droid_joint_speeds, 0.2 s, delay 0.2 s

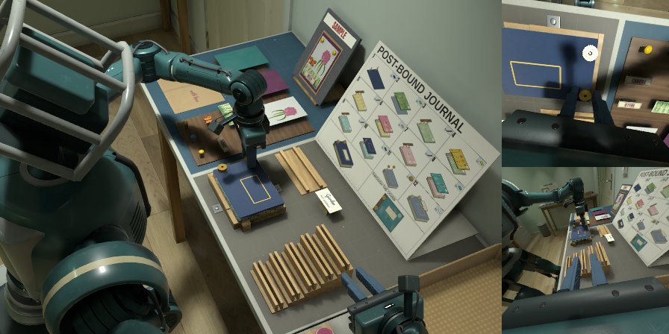R joints 32 46 0 88 -60 100 -63, 448 -275 182, 1 95 -30, 100 1 4, 18. L joints 75 44 -72 107 81 -100 54, 444 182 62, 0 0 -100, 10 99 0, 27. Torso joints 300. Base. Camera 63 -718 1021, 28 65 -71, 92 -39 0

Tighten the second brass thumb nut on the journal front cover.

[0.00, 0.00, 0.00, 0.00, 0.00, 0.00, 0.00, 0.83, -0.12, -0.03, 0.14, 0.00, -0.07, -0.08, 2.04, 0.76, 0.000, 0.000, 0.000, 0.00]
